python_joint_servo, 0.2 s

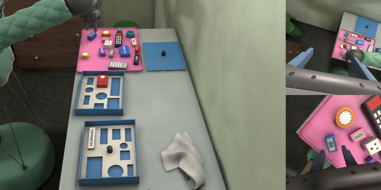R joints 114 4 -109 104 -70 69 35, 604 226 73, 0 0 -100, 84 -55 0, 46. L joints 137 68 -91 117 105 -103 50, 583 387 478, 43 0 -90, 0 -100 0, 110. Torso joints 547. Base. Camera 659 -1447 966, 12 75 -65, 99 -14 2
right.servo_j([1.991, 0.077, -1.911, 1.810, -1.216, 1.198, 0.602])
right.gripper.move(0.046)
left.servo_j([2.395, 1.190, -1.596, 2.044, 1.837, -1.793, 0.879])
left.gripper.move(0.110)
torso.move(0.547)
base.move(0.000, 0.000, 0.000)

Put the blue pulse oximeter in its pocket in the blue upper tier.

right.servo_j([1.981, 0.061, -1.917, 1.802, -1.228, 1.183, 0.619])
